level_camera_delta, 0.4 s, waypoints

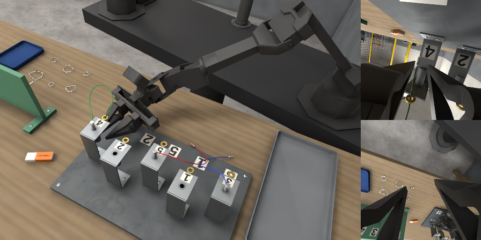R -221 357 789, 2 99 -16, 99 1 17, 46. L -145 489 367, -69 20 -70, 71 0 -70, 21. Camera 1408, 5 76 65, 100 -6 0

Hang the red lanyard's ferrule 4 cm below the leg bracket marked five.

R500500500500500500500 L520493509501500500500
